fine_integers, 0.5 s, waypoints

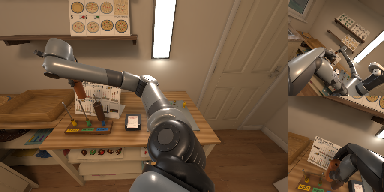R 664 -361 408, 32 11 -94, 34 -94 0, 38, tips 17 18 124, 26 71 125, 6 73 125, -14 43 57. L 169 294 632, -27 -93 -24, -96 28 -1, 96, tips 17 13 122, 29 -106 123, 6 -107 125, -18 -107 121. Base. Head -62 34. Camera 92 -79 663, 39 -73 -56, -88 -47 0
66427,-36126,40803,-29951,-5177,-5211,3756,1679,1790,12354,2571,7095,12478,560,7295,12471,-1353,4255,5651,16926,29412,63214,11447,-15326,9033,9600,1687,1270,12194,2906,-10601,12348,560,-10693,12458,-1799,-10701,12100,0,0,0,-10824,5933

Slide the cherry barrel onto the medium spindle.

69527,-35295,40726,-29938,-5177,-5206,2283,1794,3451,12053,2572,6405,12355,560,6401,12272,-1342,4259,5643,16917,29434,63221,11446,-15324,9035,9600,1684,1264,12196,2906,-10598,12349,560,-10690,12459,-1799,-10702,12099,0,-14,-2,-10803,5935
